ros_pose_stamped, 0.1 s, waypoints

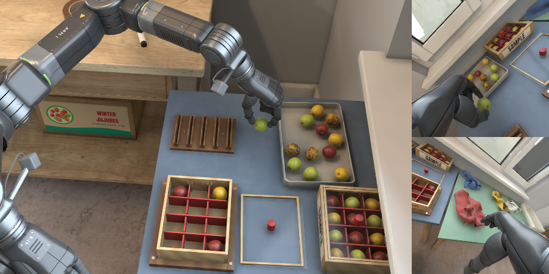R 429 -75 187, 0 0 -100, 100 -9 0, 96, tips 15 -12 123, 21 106 124, 4 106 125, -13 107 122, -28 104 102. L 611 472 93, 1 0 -100, -99 -13 -1, 16, tips 15 -24 124, 15 -66 125, 6 -44 65, -10 -41 58, -21 -40 53. Camera 801 -382 1034, -24 61 -76, 93 36 0
right_pose: {position: {x: 0.4292, y: -0.0753, z: 0.1871}, orientation: {x: -0.738, y: -0.675, z: 0.001, w: 0.002}}
right_gripper: {position: 0.0960}
right_thumb: {thumb_x: 0.0149, thumb_y: -0.0120, thumb_z: 0.1231}
right_index: {index_x: 0.0211, index_y: 0.1056, index_z: 0.1242}
right_middle: {middle_x: 0.0039, middle_y: 0.1063, middle_z: 0.1253}
right_ring: {ring_x: -0.0125, ring_y: 0.1067, ring_z: 0.1216}
right_little: {little_x: -0.0281, little_y: 0.1044, little_z: 0.1022}
left_pose: {position: {x: 0.6106, y: 0.4725, z: 0.0932}, orientation: {x: -0.753, y: 0.658, z: -0.001, w: 0.003}}
left_gripper: {position: 0.0156}
left_thumb: {thumb_x: 0.0151, thumb_y: -0.0244, thumb_z: 0.1240}
left_index: {index_x: 0.0154, index_y: -0.0661, index_z: 0.1252}
left_middle: {middle_x: 0.0063, middle_y: -0.0439, middle_z: 0.0652}
left_ring: {ring_x: -0.0098, ring_y: -0.0413, ring_z: 0.0579}
left_little: {little_x: -0.0214, little_y: -0.0403, little_z: 0.0527}

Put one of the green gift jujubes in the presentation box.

right_pose: {position: {x: 0.4291, y: -0.0754, z: 0.1877}, orientation: {x: -0.734, y: -0.679, z: 0.002, w: 0.000}}
left_pose: {position: {x: 0.5798, y: 0.4026, z: 0.0928}, orientation: {x: -0.741, y: 0.672, z: 0.000, w: 0.003}}
left_gripper: {position: 0.0014}
left_thumb: {thumb_x: 0.0158, thumb_y: -0.0313, thumb_z: 0.1226}
left_index: {index_x: 0.0162, index_y: -0.0589, index_z: 0.1233}
left_middle: {middle_x: 0.0062, middle_y: -0.0439, middle_z: 0.0651}
left_ring: {ring_x: -0.0099, ring_y: -0.0410, ring_z: 0.0584}
left_little: {little_x: -0.0211, little_y: -0.0404, little_z: 0.0534}
